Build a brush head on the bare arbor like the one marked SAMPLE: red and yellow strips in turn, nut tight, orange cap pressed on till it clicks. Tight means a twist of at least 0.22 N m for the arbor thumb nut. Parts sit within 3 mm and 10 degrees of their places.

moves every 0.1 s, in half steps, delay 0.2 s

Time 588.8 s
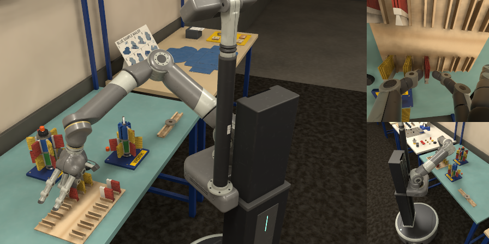C531 R395730516477597497466489407020t500477675i530625657m500521678r470625657e479635585

Rt500503501m500496500
Rt500504501m500495500
Rt500504500m500495500
Rt500505500m500495500
Rt500506500m500495500
Rm500495500
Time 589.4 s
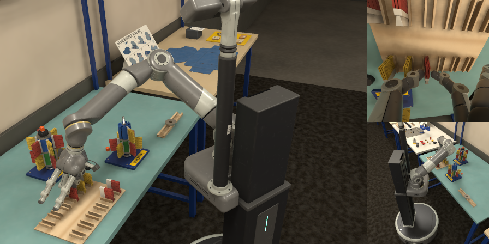C531 R396730516476597497466489407012t500480676i530625657m500516678r470625657e479635586

Rt500501499m500498499
Rt500507496i500498502m500487494r500496503
Rt500515493i500494505m500476488r500493506
Rt500520490i500491507m500470483r500493506
R500500500i500492506m500471484r500492506
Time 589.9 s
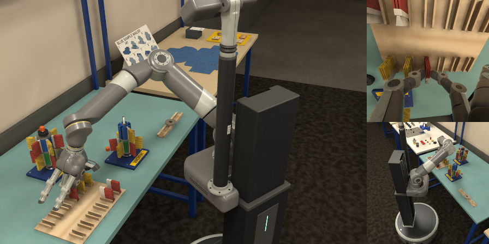C531 R396730516476597497466489407006t500483676i530624657m500513678r470624657e479635586

R500486500i500492506r500492506
R500470500i500492505r500492505
R504458502i500492505r500492505e514484503
R509450507500498500500i500492505r500492505
R524438524500494500500i500492505r500492505
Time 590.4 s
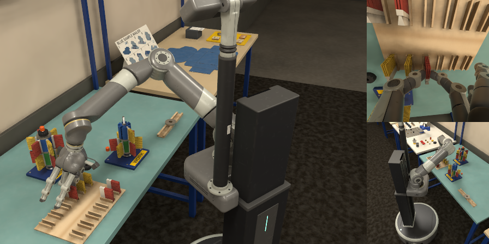C531 R396727516476597497466489407003t500485675i530612667m500512677r470612667e480633585

R540426542500492500500i500492505r500492505
R557424558500490498500i500493504r500491504e576456541
R566432567500488498500e586462550
R569442573500488498500r500495502e594468551
R571446577500486498500e596476549
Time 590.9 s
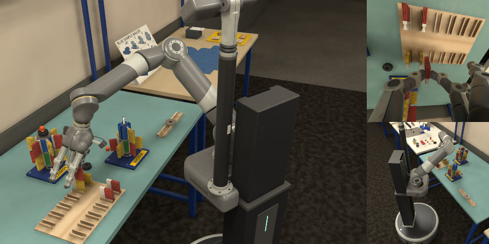C531 R404708525476597496472489405003t500485675i530600674m500512677r470600674e494624592

R569452581500484498500e596484549
R566458583502484498500e592492547
R568462583502484496500e592500545
R570462585500484496500e592508543
R572460587500484496500e595512539
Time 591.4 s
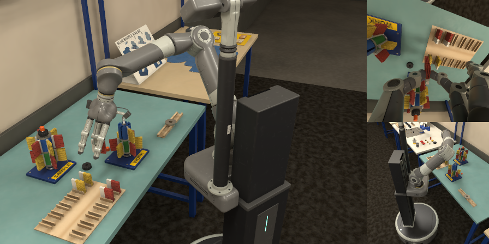C531 R423693546476597492486489402003t500485675i530598675m500512677r470595676e521618607

R572460585500484498500e593516535
R570464587502482498500e588518528
R566470591502482496500
R550482585500482496500
R531498575500482496500
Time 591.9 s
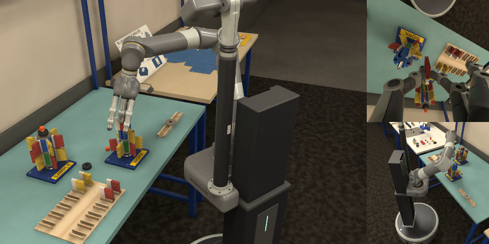C531 R443681570478597489503489401003t500485675i530598675m500512677r470595676e548623619

R512520559500486496500
R498534542502492498500
R494536524502496500500
R497532508
R500520500
